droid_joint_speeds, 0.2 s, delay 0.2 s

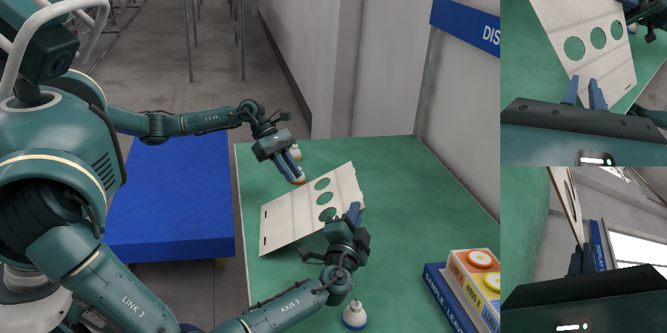R joints 34 22 -30 69 -38 36 135, 640 -92 136, 60 77 21, -51 16 85, 2. L joints 47 38 -39 88 -97 64 -35, 576 132 109, 34 -69 -64, -89 -45 1, 20. Torso joints 406. Base. Camera 207 -822 704, 22 84 -49, 96 -27 -2

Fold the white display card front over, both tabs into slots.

[0.00, 0.00, 0.00, 0.01, 0.00, 0.00, 0.00, 1.00, 0.09, -0.18, -0.09, -0.54, 0.31, 0.54, -0.95, 0.82, 0.000, 0.000, 0.000, 0.00]
